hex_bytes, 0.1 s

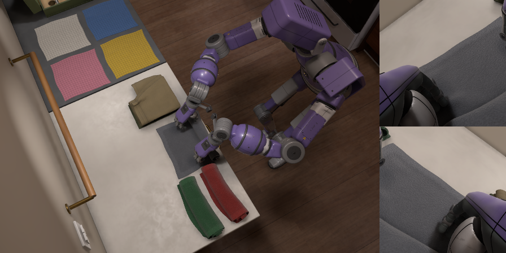R -7 1573 781, 22 97 7, -87 23 -44, 43, tips 15 17 124, 21 76 125, 4 76 125, -13 76 122. L 66 1572 640, 18 98 13, 87 -22 45, 43, tips 15 -18 124, 21 -76 125, 4 -75 126, -12 -76 121. Base. Camera 2415, 0 90 44, 100 0 0

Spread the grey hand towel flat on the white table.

8008287F97667FE7FA8E28008008008008008008008008008008008008007D77F789A7FC8048ED800800800800800800800800800800800800800800800
